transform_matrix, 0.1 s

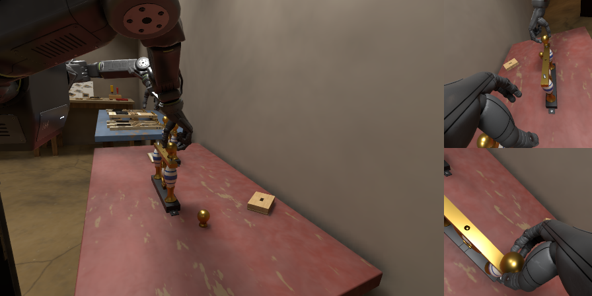R 420 -9 200, -31 3 -95, 91 28 -29, 28, tips 12 15 105, 19 56 104, 4 56 101, -9 34 55, -18 33 50. L 370 352 277, -22 -20 -95, -66 75 -1, 58, tips 12 -4 104, 20 -74 105, 5 -74 105, -8 -34 56, -18 -33 50. Camera 336 -674 386, 33 91 -27, 94 -32 7
right matrix: -0.259 0.914 -0.313 0.420 0.959 0.281 0.028 -0.009 0.113 -0.293 -0.949 0.200; gripper: 0.028; thumb: 0.012 0.015 0.105; index: 0.019 0.056 0.104; middle: 0.004 0.056 0.101; ring: -0.009 0.034 0.055; little: -0.018 0.033 0.050
left matrix: -0.714 -0.664 -0.221 0.370 -0.632 0.748 -0.203 0.352 0.300 -0.005 -0.954 0.277; gripper: 0.058; thumb: 0.012 -0.004 0.104; index: 0.020 -0.074 0.105; middle: 0.005 -0.074 0.105; ring: -0.008 -0.034 0.056; little: -0.018 -0.033 0.050

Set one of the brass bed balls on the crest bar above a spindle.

right matrix: -0.259 0.914 -0.313 0.419 0.959 0.281 0.028 -0.009 0.113 -0.293 -0.949 0.197; gripper: 0.014; thumb: 0.013 0.026 0.103; index: 0.019 0.052 0.103; middle: 0.004 0.052 0.100; ring: -0.008 0.033 0.054; little: -0.017 0.033 0.050
left thumb: 0.013 -0.004 0.104; middle: 0.004 -0.074 0.105; ring: -0.008 -0.034 0.055; little: -0.018 -0.032 0.050
